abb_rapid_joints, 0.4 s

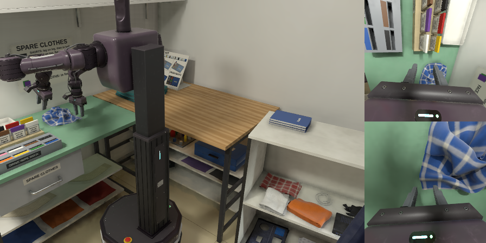R joints 76 -2 -111 52 -65 -1 48, 523 15 836, 2 0 -100, 99 16 2, 41. L joints 90 80 -101 130 -64 -26 44, 436 290 1011, 42 0 -91, 91 0 42, 42. Torso joints 820. Base. Camera -1108 1021 1661, 55 -71 -43, -78 -62 2
T_ROB_R: MoveAbsJ [75.6,-2.2,-110.6,52.4,-64.8,-0.6,47.9], vmax, fine, tool0;
T_ROB_R: g_MoveTo 41.0;
T_ROB_L: MoveAbsJ [90.3,80.0,-101.5,130.2,-63.6,-25.7,44.3], vmax, fine, tool0;
T_ROB_L: g_MoveTo 41.5;
Set_torso [820.5];
Set_base [0.0,0.0,0.0];

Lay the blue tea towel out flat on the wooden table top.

T_ROB_R: MoveAbsJ [73.3,-4.1,-112.3,48.3,-62.5,-0.4,45.1], vmax, fine, tool0;
Set_base [0.0,0.1,0.0];
